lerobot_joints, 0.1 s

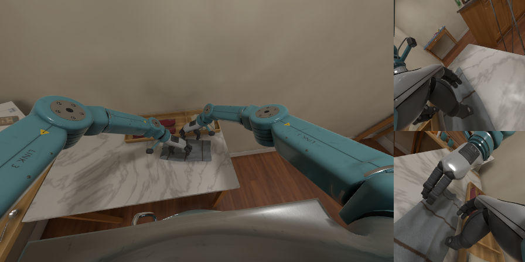R joints 68 5 -112 34 141 -39 -77, 524 -29 915, 0 1 -100, 19 98 1, 60, tips 15 9 124, 22 84 125, 4 84 125. L joints 82 8 -141 63 -5 29 77, 436 36 914, -1 0 -100, 12 99 0, 61, tips 15 -9 124, 21 -85 125, 4 -85 125. Torso joints 485. Base. Camera 97 -10 1534, 60 -8 -79, -13 -99 0
{"right_j1.pos": 68.4, "right_j2.pos": 4.7, "right_j3.pos": -112.0, "right_j4.pos": 34.2, "right_j5.pos": 140.8, "right_j6.pos": -39.1, "right_j7.pos": -77.4, "right_grip.pos": 63, "right_thumb_x.pos": 15.1, "right_thumb_y.pos": 9.0, "right_thumb_z.pos": 124.0, "right_index_x.pos": 21.5, "right_index_y.pos": 84.5, "right_index_z.pos": 125.0, "right_middle_x.pos": 3.8, "right_middle_y.pos": 84.0, "right_middle_z.pos": 124.6, "left_j1.pos": 82.4, "left_j2.pos": 8.1, "left_j3.pos": -140.6, "left_j4.pos": 62.9, "left_j5.pos": -4.9, "left_j6.pos": 29.0, "left_j7.pos": 77.1, "left_grip.pos": 63, "left_thumb_x.pos": 15.0, "left_thumb_y.pos": -9.0, "left_thumb_z.pos": 124.4, "left_index_x.pos": 21.2, "left_index_y.pos": -84.6, "left_index_z.pos": 125.4, "left_middle_x.pos": 4.0, "left_middle_y.pos": -84.7, "left_middle_z.pos": 125.4, "t1.pos": 484.6, "forward.pos": 0.0, "left.pos": 0.0, "turn_left.pos": 0.0}

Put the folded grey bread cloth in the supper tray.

{"right_j1.pos": 65.6, "right_j2.pos": -1.9, "right_j3.pos": -109.4, "right_j4.pos": 22.7, "right_j5.pos": 140.9, "right_j6.pos": -43.4, "right_j7.pos": -81.5, "right_grip.pos": 63, "right_thumb_x.pos": 15.3, "right_thumb_y.pos": 9.4, "right_thumb_z.pos": 124.0, "right_index_x.pos": 21.5, "right_index_y.pos": 83.9, "right_index_z.pos": 125.0, "right_middle_x.pos": 3.8, "right_middle_y.pos": 84.2, "right_middle_z.pos": 124.6, "left_j1.pos": 79.6, "left_j2.pos": 6.0, "left_j3.pos": -137.9, "left_j4.pos": 58.1, "left_j5.pos": -8.8, "left_j6.pos": 31.9, "left_j7.pos": 78.6, "left_grip.pos": 64, "left_thumb_x.pos": 15.1, "left_thumb_y.pos": -9.5, "left_thumb_z.pos": 124.4, "left_index_x.pos": 21.2, "left_index_y.pos": -84.5, "left_index_z.pos": 125.4, "left_middle_x.pos": 4.0, "left_middle_y.pos": -84.9, "left_middle_z.pos": 125.4, "t1.pos": 484.4, "forward.pos": 0.0, "left.pos": 0.0, "turn_left.pos": 0.0}
